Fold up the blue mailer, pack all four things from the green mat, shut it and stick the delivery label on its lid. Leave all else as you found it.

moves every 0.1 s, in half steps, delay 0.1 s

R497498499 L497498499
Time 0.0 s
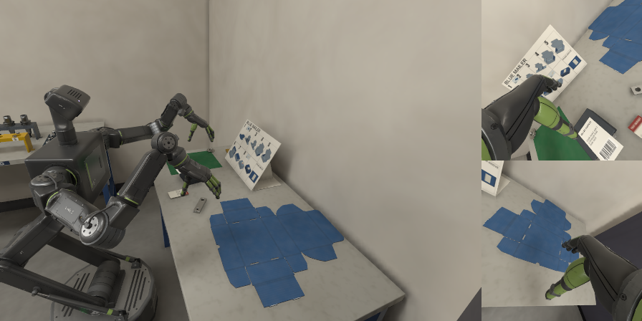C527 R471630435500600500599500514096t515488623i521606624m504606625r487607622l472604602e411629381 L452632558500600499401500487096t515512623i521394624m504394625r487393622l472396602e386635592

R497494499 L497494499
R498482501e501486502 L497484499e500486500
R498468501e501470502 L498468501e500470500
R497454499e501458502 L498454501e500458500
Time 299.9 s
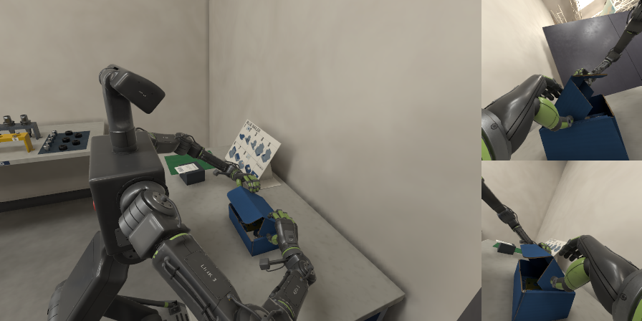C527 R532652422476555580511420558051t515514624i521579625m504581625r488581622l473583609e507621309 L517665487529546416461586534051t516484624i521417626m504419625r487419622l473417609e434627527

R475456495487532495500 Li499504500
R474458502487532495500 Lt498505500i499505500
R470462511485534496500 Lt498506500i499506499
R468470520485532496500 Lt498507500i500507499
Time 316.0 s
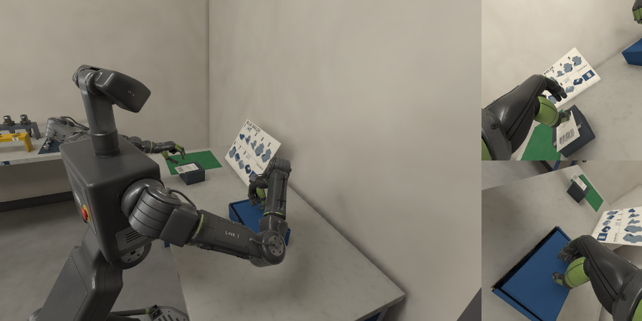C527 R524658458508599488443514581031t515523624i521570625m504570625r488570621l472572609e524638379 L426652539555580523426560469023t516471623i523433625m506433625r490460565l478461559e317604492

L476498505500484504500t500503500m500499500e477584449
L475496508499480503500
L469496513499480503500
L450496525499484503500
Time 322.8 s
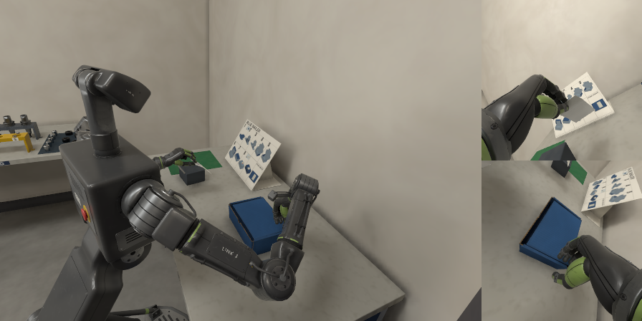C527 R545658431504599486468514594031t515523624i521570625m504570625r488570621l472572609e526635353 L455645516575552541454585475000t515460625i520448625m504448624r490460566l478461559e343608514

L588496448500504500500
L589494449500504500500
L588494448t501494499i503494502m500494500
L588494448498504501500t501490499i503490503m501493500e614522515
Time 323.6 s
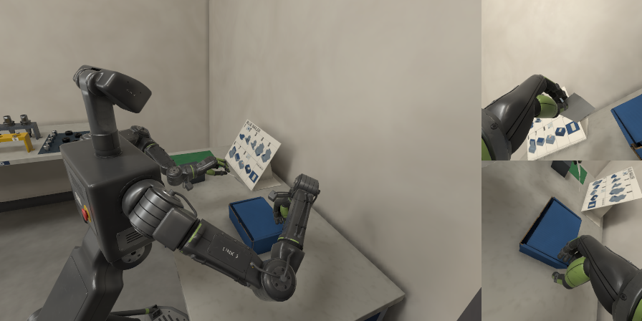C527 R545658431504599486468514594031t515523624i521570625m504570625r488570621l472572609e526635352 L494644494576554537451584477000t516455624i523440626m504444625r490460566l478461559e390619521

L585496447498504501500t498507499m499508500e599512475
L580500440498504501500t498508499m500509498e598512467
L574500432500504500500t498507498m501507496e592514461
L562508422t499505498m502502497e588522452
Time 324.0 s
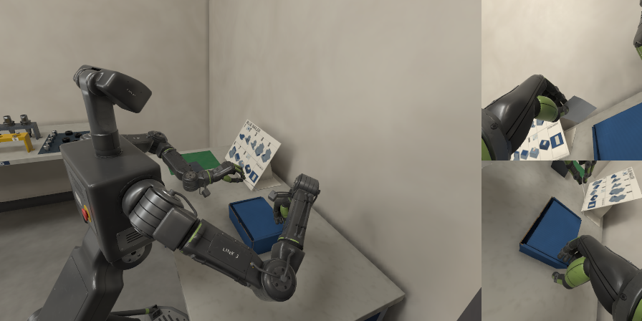C527 R545658431504599487468514594031t515523624i521570625m504570625r488570621l472572609e526635352 L512644481576555534450584478000t514465624i520450624m504453623r490460566l478461559e411622514

L551512414e582528446
L542516410e569546437
L536514415t500499500m499494502e549562433
L520508446t500498501m499495502e524548454
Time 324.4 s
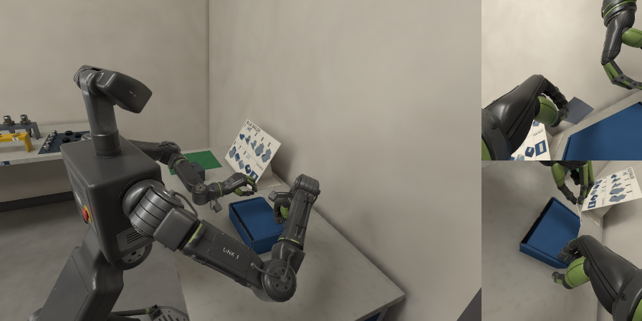C527 R545658431504599487468514594031t515523624i521570625m504570625r488570621l472572609e526635352 L523647462576555534450584478001t513467623i520451624m505452622r490460566l478461559e426632501

L505502482t501497501
Lt501497501
Lt501497500
Lt500497500
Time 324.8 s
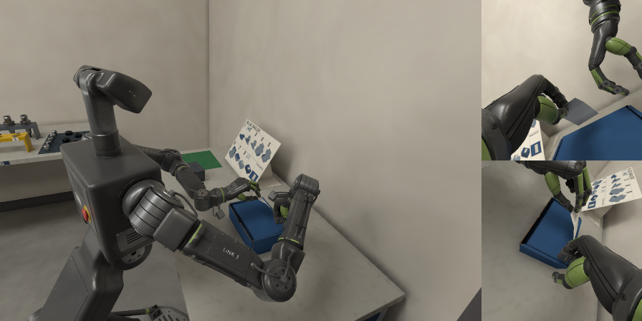C527 R545658431504599487468514594031t515523624i521570625m504570625r488570621l472572609e526635352 L524648460577555534450584478000t514464624i520451624m504448624r490460566l478461559e427634498

Lt500497500
hold
R496498500 L496496500t501498500
hold
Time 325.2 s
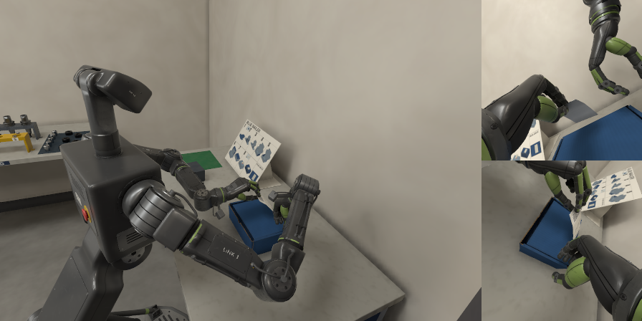C527 R545658431504599487468514594031t515523624i521570625m504570625r488570621l472572609e526635352 L524648460577555534450584478000t514463624i520450624m504448624r490460566l478461559e427634499

hold
L496498502
Li500502499
L496506497500498500500e498514492
L494522492499492498500e495540476
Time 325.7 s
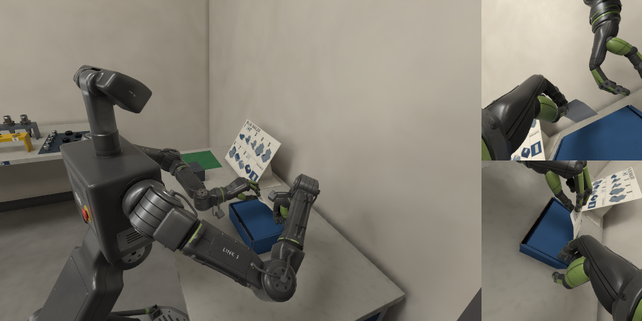C527 R545658431504599487468514594031t515523624i521570625m504570625r488570621l472572609e526635352 L523648460577554534450584478000t514463624i520450624m504448624r490460566l478461559e426635498

L490534489499490498500e495548467
L490538489500488500500
L487536487500490500500
L479534486
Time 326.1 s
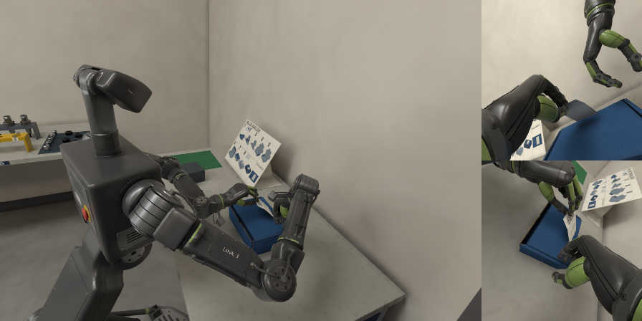C527 R545658431504599487468514594031t515523624i521570625m504570625r488570621l472572609e526635352 L522655458574555540452584474000t514463624i520450624m504448624r490460566l478461559e426644492

R491500513 L476534487
R480504537502498499500 L475536490
R473508554502496499500 L478538491
R471508559500494500500 L480538492
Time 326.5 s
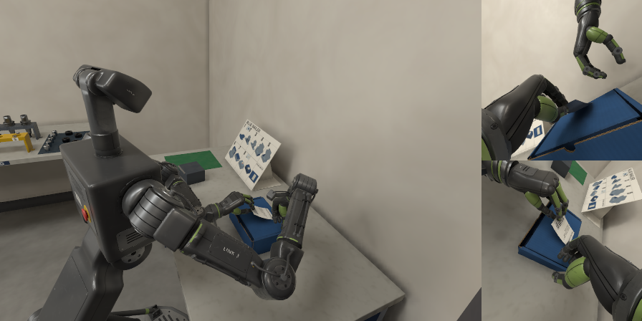C527 R542660436504599487467513593031t515523624i521570625m504570625r488570621l472572609e525637358 L518663455573554541452584474000t514463624i520450624m504448624r490460566l478461559e423649490

R472508556 L486530494e496510493
R472508556500496500500
R472510556502496499500
R470510557502496499500
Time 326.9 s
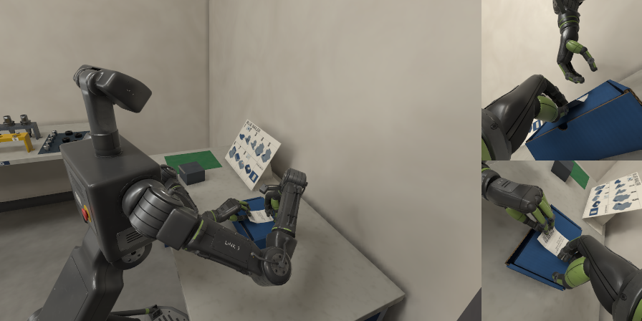C527 R536662450505599487463514592031t515523624i521570625m504570625r488570621l472572609e525639369 L516669455573554541452584474000t514463624i520450624m504448624r490460566l478461559e422650489

R475518548502496499500
R480534537500494500500 L497498499
R488538521
R495530507
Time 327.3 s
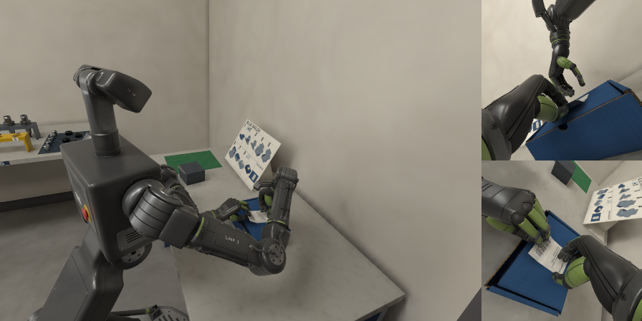C527 R533668458505599487460514591031t515523624i521570625m504570625r488570621l472572609e523641375 L516669455573554541452584474000t514463624i520450624m504448624r490460566l478461559e422650489

R497520499
R497516499
R496520497
R498526496
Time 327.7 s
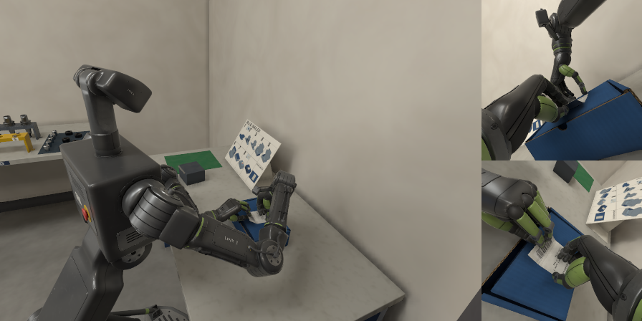C527 R532671459505599489460512591030t515523624i521568625m504569625r488570621l472572609e522642375 L516669455573555541452584474000t514463624i520450624m504448624r490460566l478461559e422650489

R499528494i500503501
Ri500505502m500503501
Ri500507503m500505502
Ri500508503
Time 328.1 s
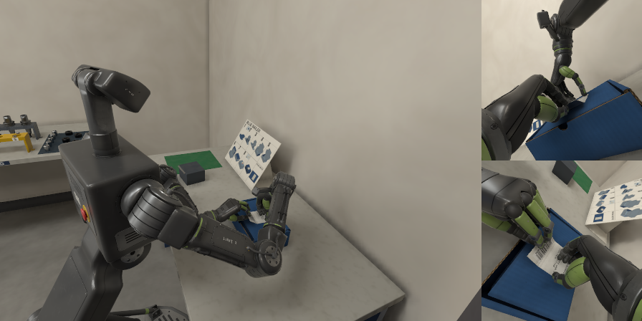C527 R532672459504599490460511591028t515523624i521565624m504567624r488570621l472572609e522643375 L515669454573554541452584474000t514463625i520450624m504448624r490460566l478461559e422650489

Ri500509503m500506502
R500528491i500510503m500506502 L500496500t500499500i500501500
Ri500511503m500506502 L503494501t501500500i500501500
Ri500512503m500506502 L503492501t500502500i500498500m500498500
Ri500513502m499506502 L504492503t500504500i499495500m500495500
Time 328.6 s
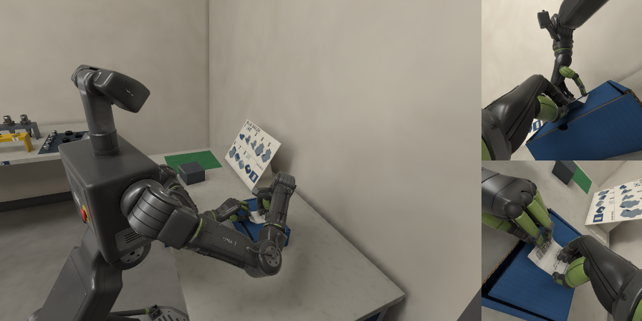C527 R532671459504599491460510591029t515523624i521565625m504568625r488570621l472572609e522643375 L516668455573554541452584474000t514464625i520451624m504448624r490460566l478461559e423650489

Rm499506502 L504492503t500508500i500488501m500491501
Ri501514502m499506502 L504492503t501508499i502488501m501491501
Ri501515502m500506502 L498494501t501506499i503491501m501493501
Ri501515503 L491496495i503495501m502496501
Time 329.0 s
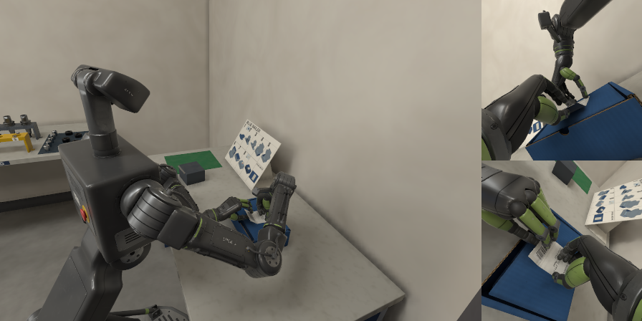C527 R532671459504599491460510591030t515523624i521566624m504569625r488570621l472572609e522643375 L517667455573554541452584474019t514473625i520439625m505438625r490460566l478461559e423649489

Ri501516503m500506503 L482496491t501500499i502498500
L478496486t501498499
R499528494494500496500i500517503 L474494484t501497499
Ri500518502m499507503 L473492482t501496499i501499500
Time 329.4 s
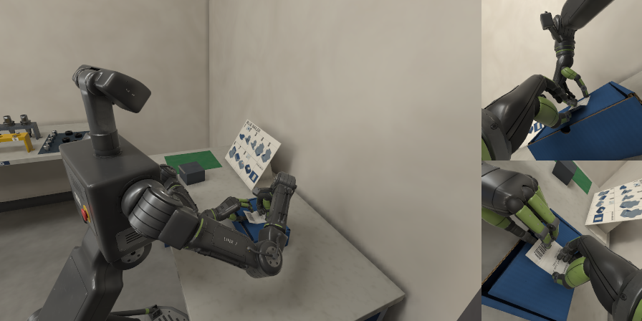C527 R532671459504599491460510591030t515523624i522566625m505569625r488570621l472572609e522643375 L515667454573554541453584474025t515476625i523436625m506436625r490460566l478461559e422650489

Ri499518502 L475494486t500496500
Ri499518502 L481500494
Ri500518502 L484500495
Rm500505502 L484500495e499500503
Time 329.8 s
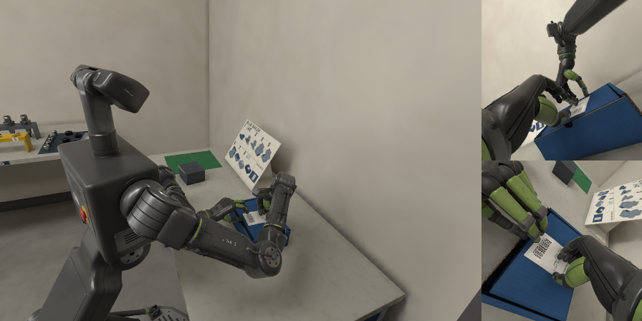C527 R532671459505599491460510591031t515523624i521568625m504571626r488570621l472572609e522643374 L509666451574554540452584474021t516471624i524435625m506436625r490460566l478461559e420652489

Ri500519501 L482478500t499500500e501492511
L480440510e495484522
Ri500520501m500504502 L477428534500502500500e470488535
L472448565498504501500e443482557
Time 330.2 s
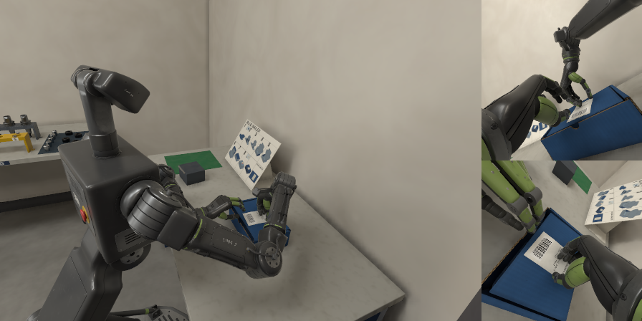C527 R533671459505599491460510591032t515523624i521569625m504571625r488570621l472572609e522643374 L505658451574554540452584474020t515471624i524435625m506436625r490460566l478461559e418649493

R496530497 L468470589498512505500
Ri500520502m500503502 L469482600498524510500
L471490604496530511500
L471492604496532511500
